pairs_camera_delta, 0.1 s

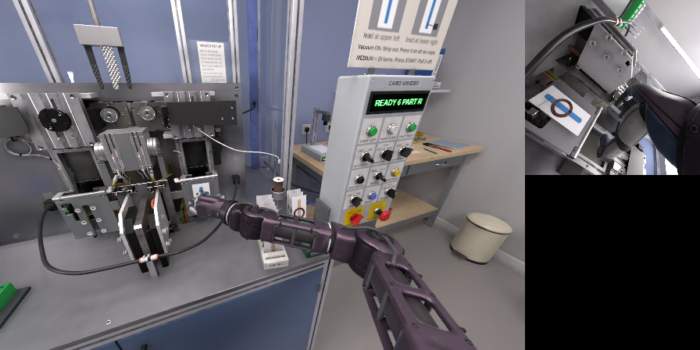R -172 68 568, -34 -41 85, -94 14 -30, 36, tips 12 6 94, 13 72 95, 5 37 62, -8 34 56, -18 33 50. Base. Head -20 26. Camera 498, 0 -90 -44

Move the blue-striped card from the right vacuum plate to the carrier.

position x=-22 y=+1 z=+37 rotation rx=+0.1 ry=+0.0 rz=+0.0 grip=-1 thumb thumb_x=+0 thumb_y=+0 thumb_z=+0 index index_x=+0 index_y=+0 index_z=+1 middle middle_x=+0 middle_y=+0 middle_z=+0 ring ring_x=+0 ring_y=+0 ring_z=+0 little little_x=+0 little_y=+0 little_z=+0
